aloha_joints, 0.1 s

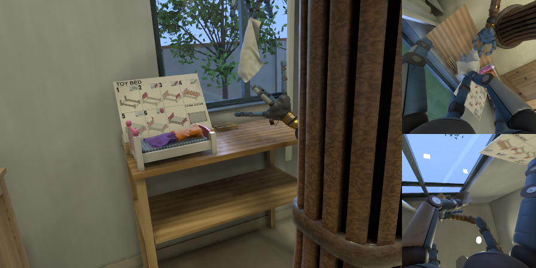R joints 76 52 -138 105 -123 -70 78, 577 -148 1010, 64 39 66, -65 73 19, 50, tips 0 -35 179, 146 0 158, 0 35 179, -146 0 157. L joints -2 115 -89 67 113 -100 85, 653 -188 1316, 0 0 -100, -97 -23 0, 0, tips 0 12 182, 115 0 177, -1 -7 182, -115 0 177. Torso joints 344. Base. Camera -446 514 1144, 90 -34 -26, -37 -92 -8
[-0.034, 2.004, -1.546, 1.173, 1.966, -1.753, 1.478, 0.00, 0.000, 0.012, 0.182, 0.115, 0.000, 0.177, -0.001, -0.007, 0.182, -0.115, 0.000, 0.177, 1.328, 0.907, -2.408, 1.840, -2.155, -1.224, 1.362, 0.26, 0.000, -0.035, 0.179, 0.146, 0.000, 0.158, 0.000, 0.035, 0.179, -0.146, 0.000, 0.157, 0.344, 0.000, 0.000, 0.000]

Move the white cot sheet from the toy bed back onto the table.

[-0.034, 2.005, -1.546, 1.173, 1.966, -1.753, 1.478, 0.00, 0.000, -0.006, 0.172, 0.115, 0.000, 0.177, 0.000, 0.015, 0.171, -0.116, 0.000, 0.177, 1.335, 0.889, -2.405, 1.847, -2.142, -1.217, 1.361, 0.26, 0.000, -0.035, 0.179, 0.146, 0.000, 0.157, 0.000, 0.035, 0.179, -0.147, 0.000, 0.157, 0.344, 0.000, 0.000, 0.000]
